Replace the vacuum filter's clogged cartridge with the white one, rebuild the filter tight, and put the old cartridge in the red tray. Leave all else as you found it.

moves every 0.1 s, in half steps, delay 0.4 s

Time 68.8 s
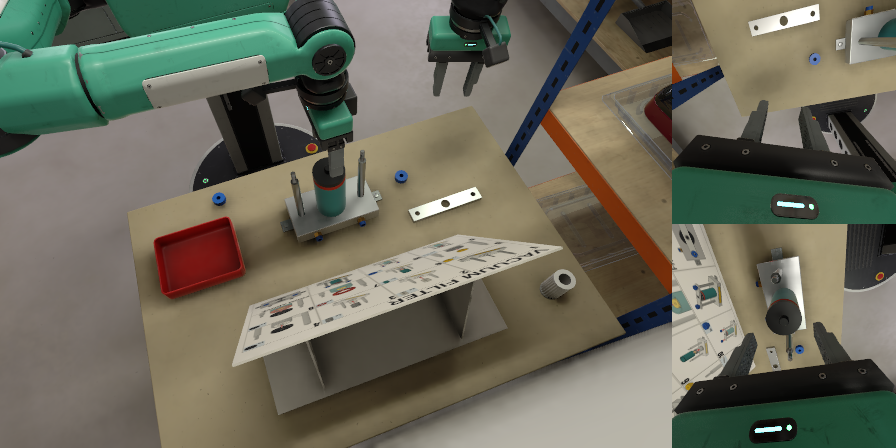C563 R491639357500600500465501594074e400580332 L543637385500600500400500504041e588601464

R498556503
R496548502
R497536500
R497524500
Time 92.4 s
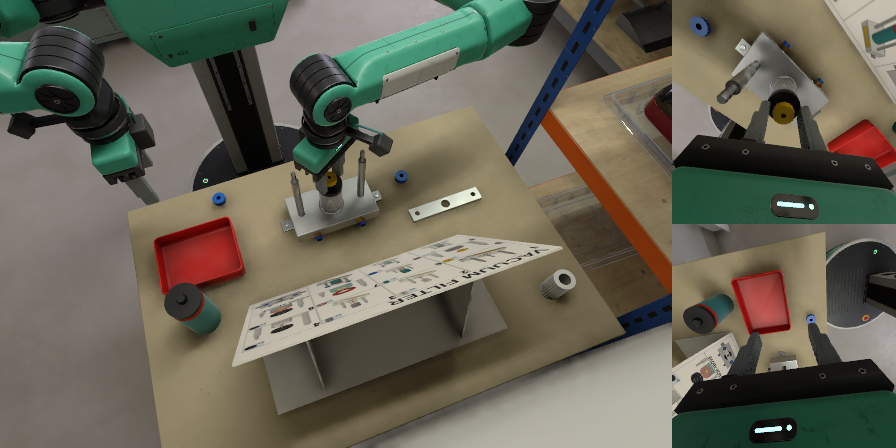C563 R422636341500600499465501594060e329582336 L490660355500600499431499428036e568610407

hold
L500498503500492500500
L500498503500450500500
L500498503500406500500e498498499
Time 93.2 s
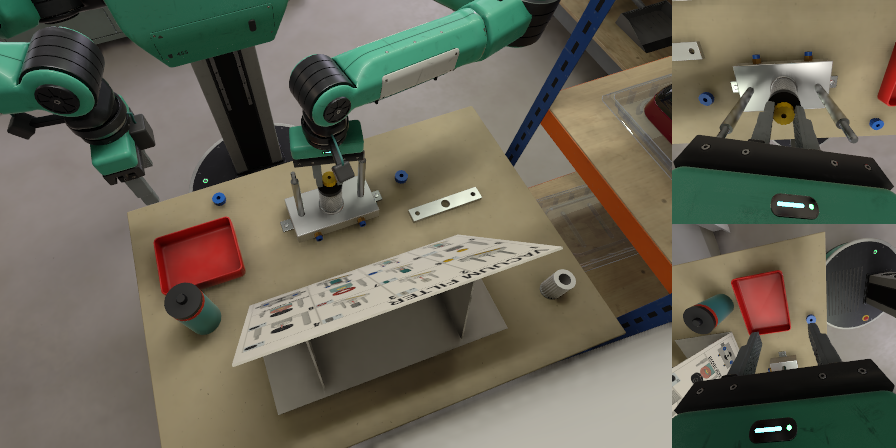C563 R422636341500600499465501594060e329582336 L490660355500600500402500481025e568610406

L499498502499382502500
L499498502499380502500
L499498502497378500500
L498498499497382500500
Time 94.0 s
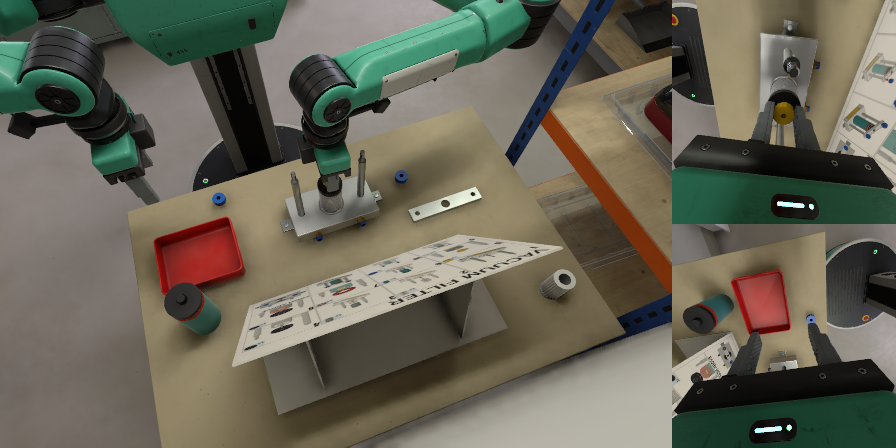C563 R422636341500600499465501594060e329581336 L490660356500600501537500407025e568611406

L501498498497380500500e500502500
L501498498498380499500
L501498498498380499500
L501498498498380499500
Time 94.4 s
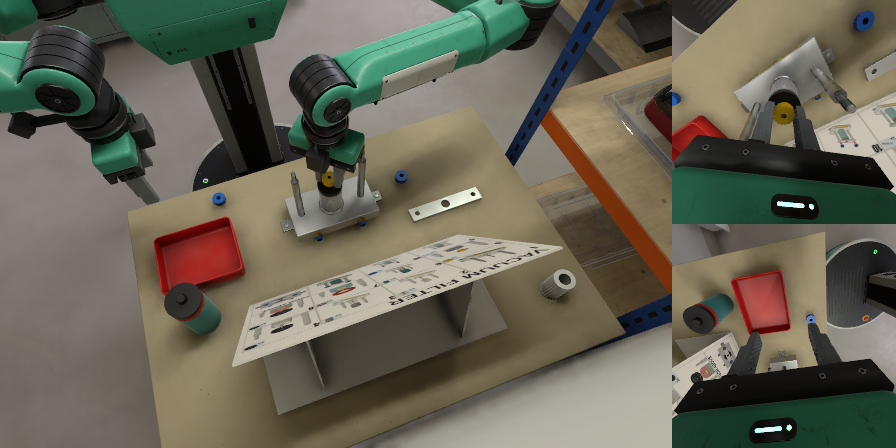C563 R422636341500600499465501594060e329581336 L490660356500600501595500470025e567612406

L501496498498380499500e498496496
Re503502500 L503494500498380499500
L503492500498380499500
L503492500498390499500
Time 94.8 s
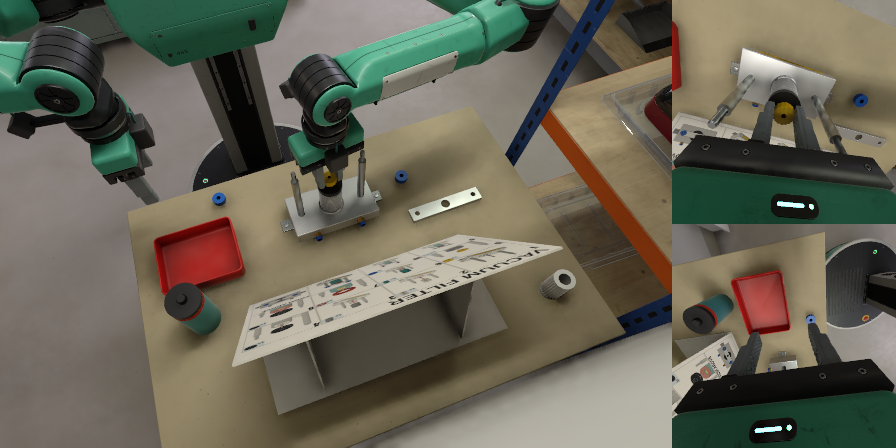C563 R422636341500600499465501594060e329581336 L490659356499600501583500555025e568613406

L502492501500430500500
L502496501500474500500
hold
hold
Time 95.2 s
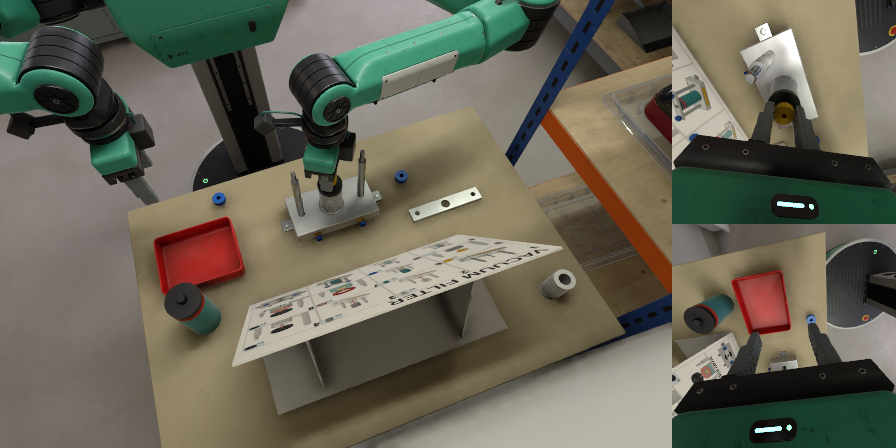C563 R422636341500600499465501594060e329581336 L490659355499600500510500600025e568612406

L502480501
R503498502 L503458502
R518498506 L507436508
R539500512502498501500 L514426515500500500500
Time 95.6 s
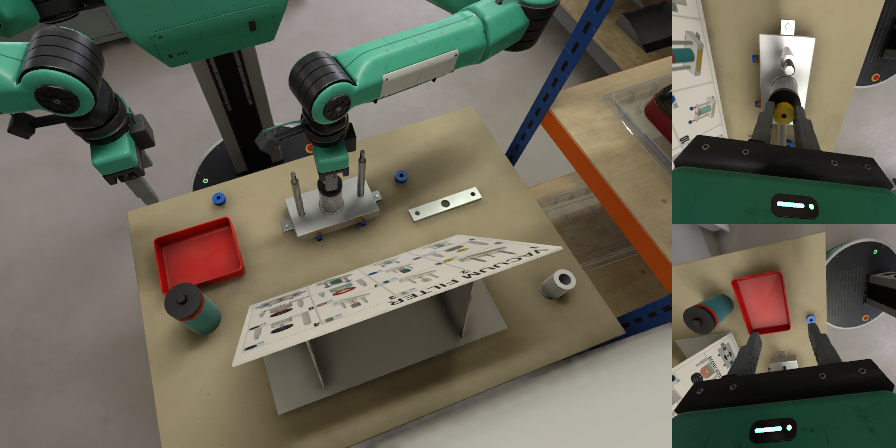C563 R422636341500600499465501594060e329581336 L490659355500600500478500598025e568612406

R560500518 L526428522500498500500e515444524
R575500520e581486476 L535436529e524442538
R586498522e593482477 L550456540500496500500e533468555
R595498524498500499500e601486479 L563478550500494500500
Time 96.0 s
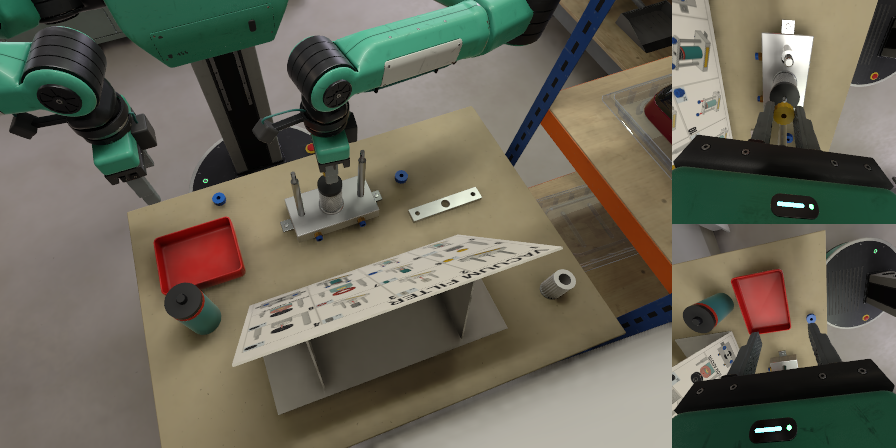C563 R423636342500600499465501594060e330581336 L490651356500600500478500598025e568608406

R598504527e602494485 L571504556502494501500
R599500525e604492491 L573516556502494501500
R596500525e602496497 L567536554500494500500
R596500525e602498502 L563552550
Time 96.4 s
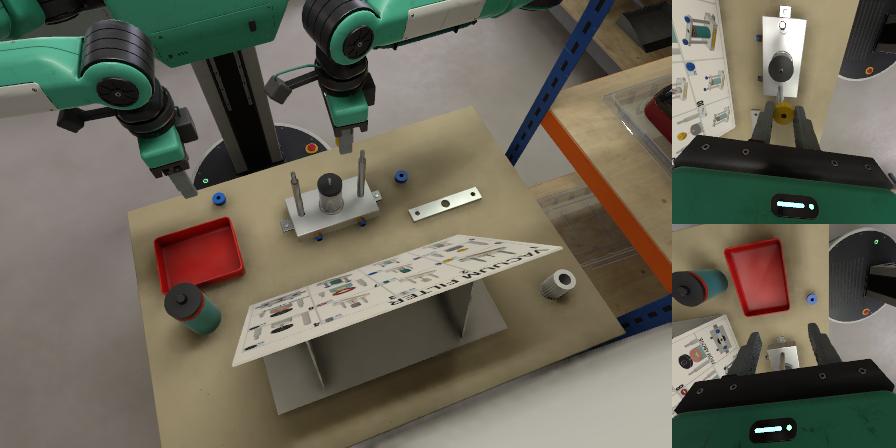C563 R439636345499600500465499594060e347578330 L498638361500600499476501597025e573598414

R595502524 L561560546501496498500
R593504523 L561562546501494498500
R586516522 L558564546500494500500
R577530521 L556562545500496500500
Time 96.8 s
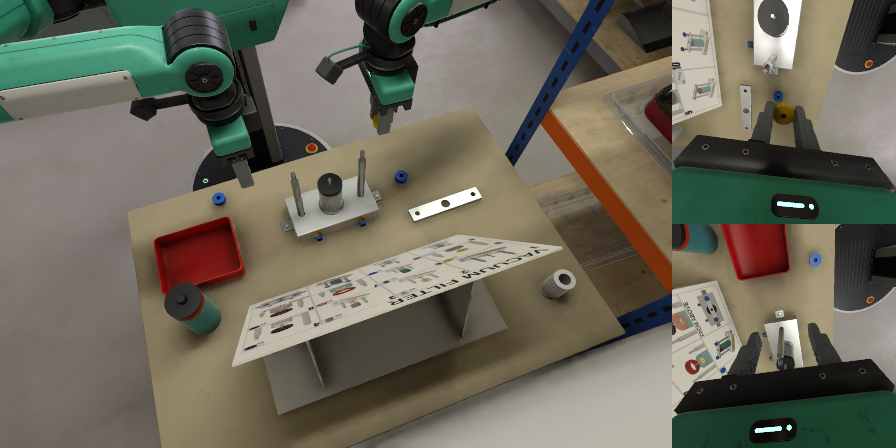C563 R460637350499600500465500594060e369576328 L514642372499600499472500596025e582601434

R559540515 L547556538500496497500
R538540509 L535546529500496497500
R519534504 L521536519
R508526503 L512524511
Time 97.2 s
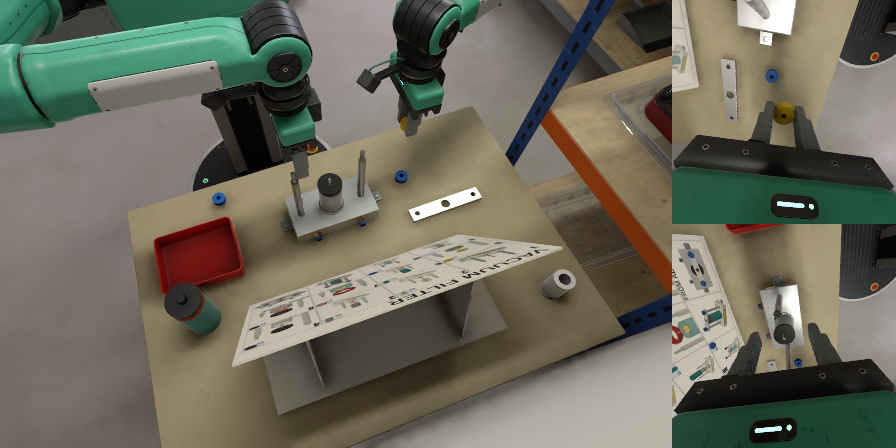C563 R481639354499600500465499594060e391577330 L527655382499600500469500595025e587607453

R502512501 L504512505500500500500
hold
hold
hold
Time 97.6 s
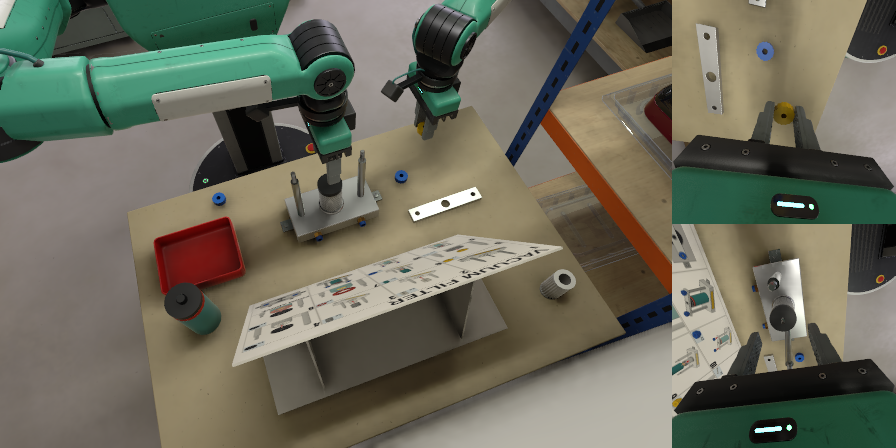C563 R491647357499600500465499594060e401582331 L536666388500600500466500594025e588610465

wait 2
R494498501 L496496499
hold
R496498499
L497498500
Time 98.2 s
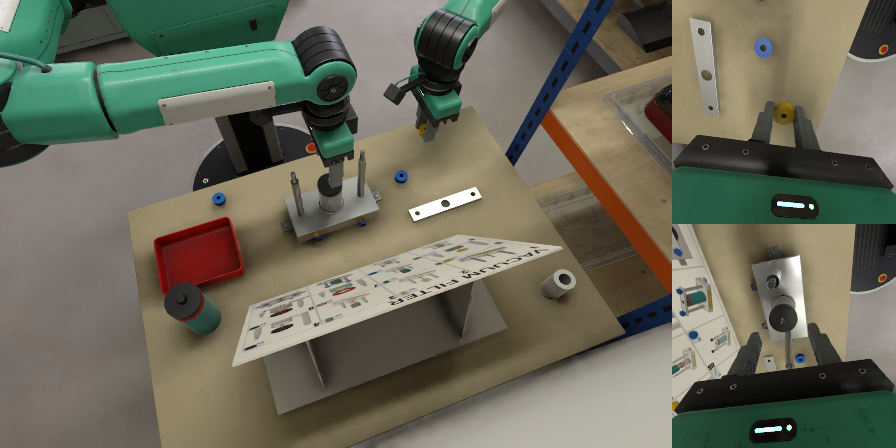C563 R491649357500600500465500594060e402583331 L537668389500600500466500594025e588610466

hold
R497502500
R499514502
R499526502
R499538502
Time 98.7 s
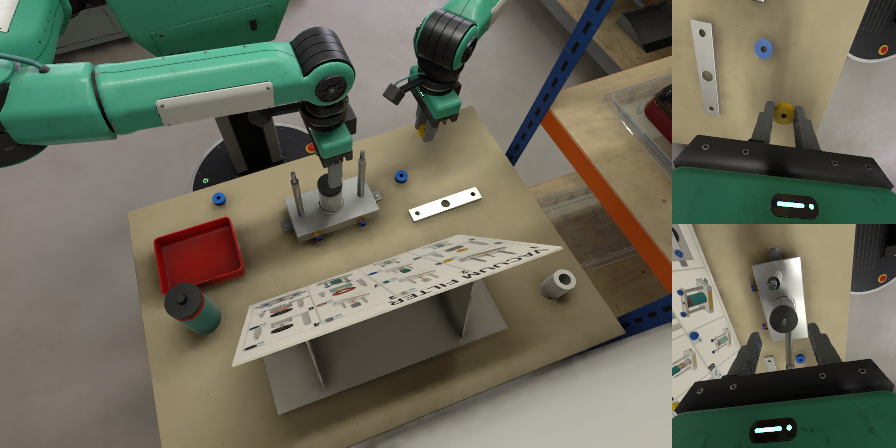C563 R491649356500600500465500594060e401583331 L536668388500600500466500594025e588610466

R497542500
R496540502
R496532502e507512500
R497520500
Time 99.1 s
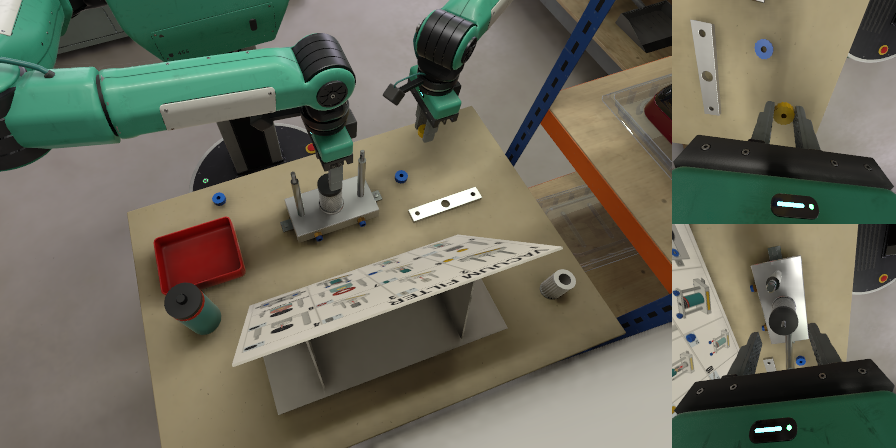C563 R491652356500600500465500594060e402585331 L536668388500600500466500594025e588610466

R499510502
hold
hold
R497498500498500499460
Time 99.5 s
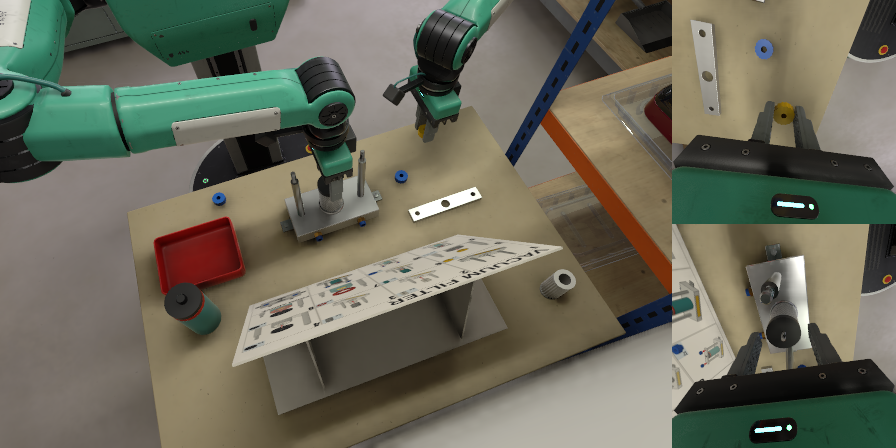C563 R491661356500600500465500594060e402589331 L536668388500600500466500594025e588610466

R497498500498500499460
R497498500500500500460
R497498500500500500490
R499494502500500500490
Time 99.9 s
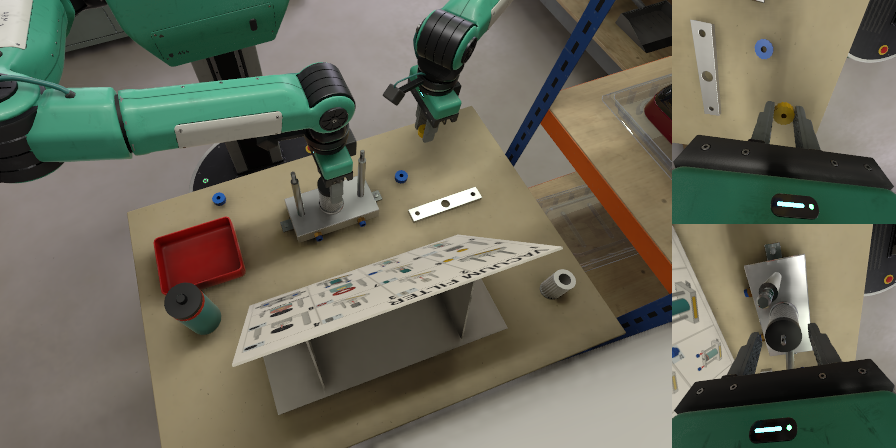C563 R491662356500600500465500594060e403589331 L536668388500600500466500594025e588610466

R498478503500500500490
R496460502 L497500500
R496438502 L497510500
R493420502 L497526500
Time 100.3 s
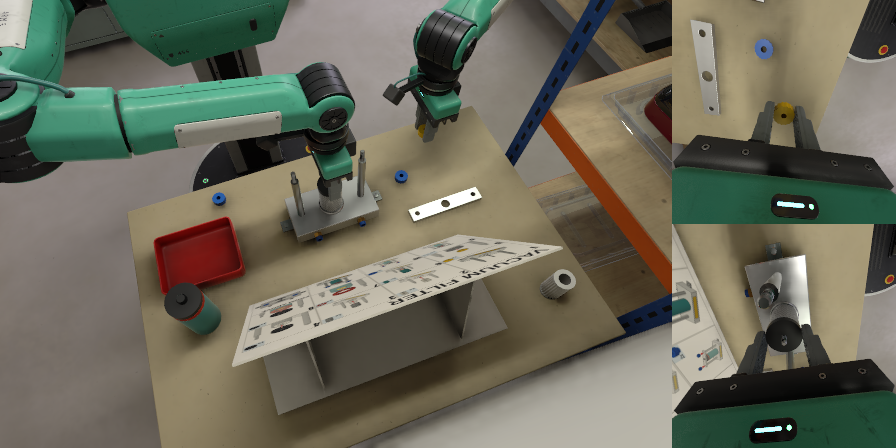C563 R491662356500600500465500594045e403589331 L536668388500600500466500594025e588610466

R484412501 L499540502
R474418501 L499548502
R460442503 L497548500
R446468502 L497546500
